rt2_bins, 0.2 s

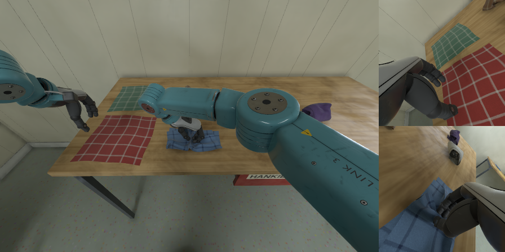R 554 -3 813, 0 0 -100, 0 -100 0, 5, tips 17 41 120, 20 59 123, 5 63 123. L 533 320 932, 0 -1 -100, -98 -18 0, 54, tips 15 -12 124, 21 -81 125, 4 -81 126. Base. Head 0 45. Camera 210 0 1227, 71 0 -71, 0 -100 0

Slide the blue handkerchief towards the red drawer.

0 128 130 128 128 128 128 188 127 122 129 128 132 129 128 129 130 128 128 128 128 128 128 112 128 128 128 128 128 128 128 128 128 128 128 128 128 128
